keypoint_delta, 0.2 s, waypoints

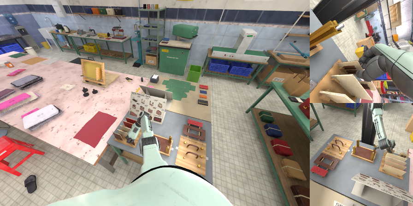R -223 903 426, -50 86 6, -28 -10 -96, 15, tips 20 39 148, 31 73 150, 8 74 149, -13 48 80. Base. Head 23 46. Camera 1008, 0 72 70, 100 0 0

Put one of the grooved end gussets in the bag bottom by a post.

R499500501498499490504501511t499505500i500492500m500495500r500500499 B501500500 E497500
